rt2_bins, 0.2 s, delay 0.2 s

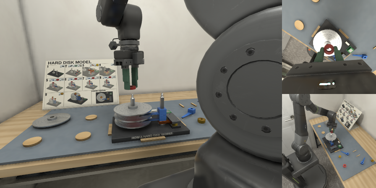R 466 42 169, 0 0 -100, 58 -82 0, 33. Base. Camera -23 175 261, 92 -32 -24, -34 -94 -3

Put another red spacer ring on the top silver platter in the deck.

0 127 127 127 128 128 128 197 128 128 128
